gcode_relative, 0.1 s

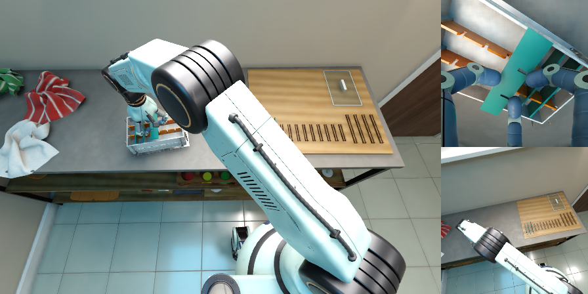R 433 462 95, 0 0 -100, -17 99 0, 33, tips 0 -26 133, 20 11 132, -20 12 133. Base. Camera 31 209 739, 43 -1 -90, -1 -100 0

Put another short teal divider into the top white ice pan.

G91 G1 X0.2 Y0.9 Z-2.9 A-0.5 B-0.5 C0.5 S17.7
